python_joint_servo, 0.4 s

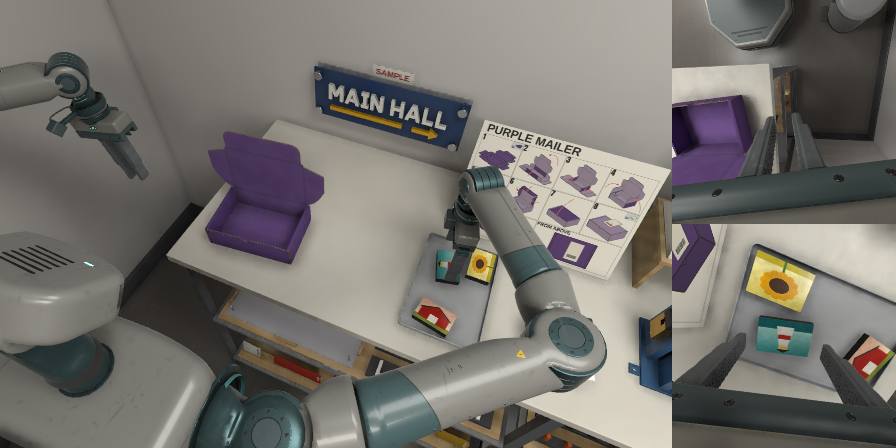R joints 97 59 -97 92 94 -89 -67, 622 -441 64, 0 0 -100, -99 -15 0, 109. L joints 133 62 -121 114 117 -82 48, 504 333 202, 0 -17 -98, -3 98 -17, 24. Torso joints 647. Base. Camera -5 -351 924, 58 20 -79, 33 -94 1
right.servo_j([1.694, 1.038, -1.693, 1.598, 1.632, -1.548, -1.162])
right.gripper.move(0.109)
left.servo_j([2.327, 1.077, -2.107, 1.992, 2.050, -1.439, 0.845])
left.gripper.move(0.024)
torso.move(0.647)
base.move(0.000, 0.000, 0.000)

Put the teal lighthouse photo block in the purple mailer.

right.servo_j([1.631, 1.040, -1.699, 1.594, 1.599, -1.488, -1.165])
left.servo_j([2.327, 1.078, -2.107, 1.993, 2.050, -1.439, 0.845])
